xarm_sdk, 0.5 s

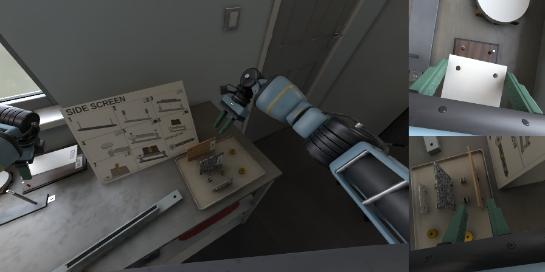R 616 -99 139, -25 55 -80, 91 41 -1, 32. L 530 601 84, -14 43 -89, 93 36 3, 90. Base. Head -4 47. Camera 182 -6 558, 68 -5 -73, -7 -100 0
right.set_servo_cartesian([615.7, -99.4, 139.3, -179.6, -37.1, 114.2])
right.set_gripper_position(245)
left.set_servo_cartesian([529.6, 601.3, 83.7, 178.0, -26.8, 112.3])
left.set_gripper_position(692)
base.move(0.0, 0.0, 0.0)
head.move(-4.3, 46.6)

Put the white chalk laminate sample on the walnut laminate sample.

right.set_servo_cartesian([615.4, -99.5, 139.5, -179.6, -37.1, 114.2])
left.set_servo_cartesian([527.9, 607.1, 64.5, 180.3, -27.9, 116.4])
left.set_gripper_position(591)
base.move(-0.2, 0.0, 0.0)
